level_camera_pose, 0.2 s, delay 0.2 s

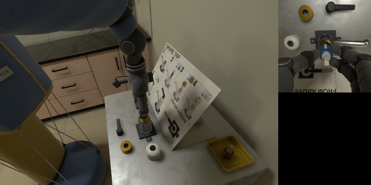R -39 414 405, 0 100 0, -15 0 99, 17, tips 0 -21 176, 15 20 178, -15 19 178. Base. Camera 561, -8 63 77, 99 12 0
R490603351500600500485500599017t500500500i500500500m500500500 B500500500

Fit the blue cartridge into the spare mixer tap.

R490604352499600500487500599003t500513495i500490497m500489496
